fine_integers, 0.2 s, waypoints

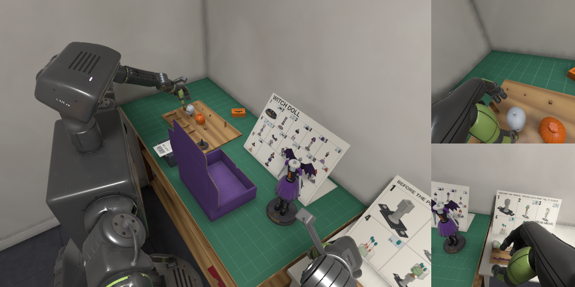R 463 -341 344, 1 48 -88, 100 0 1, 17, tips 15 24 124, 16 69 126, 6 43 75, -10 40 66, -21 39 60. L 407 689 107, 31 -16 -94, -46 -89 0, 61, tips 15 -9 125, 24 -84 126, 6 -84 126, -10 -40 66, -22 -39 60. Base. Camera 142 -552 954, 24 70 -68, 94 -33 -1
46269,-34094,34446,-19429,-19444,-5124,1704,1496,2402,12445,1554,6867,12558,646,4343,7481,-995,4023,6646,-2094,3865,5957,40745,68908,10670,29296,-7118,5290,6056,1516,-876,12496,2395,-8431,12559,603,-8432,12554,-994,-4021,6603,-2171,-3898,5963,0,0,0

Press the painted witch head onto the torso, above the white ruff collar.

46278,-34089,34442,-19427,-19438,-5119,1663,1542,2462,12484,1544,6893,12560,641,4333,7497,-1003,4027,6679,-2064,3862,5952,41261,68535,8993,29264,-7013,5193,6072,1529,-843,12496,2397,-8411,12559,601,-8441,12553,-995,-4023,6612,-2153,-3898,5970,-6,17,-2
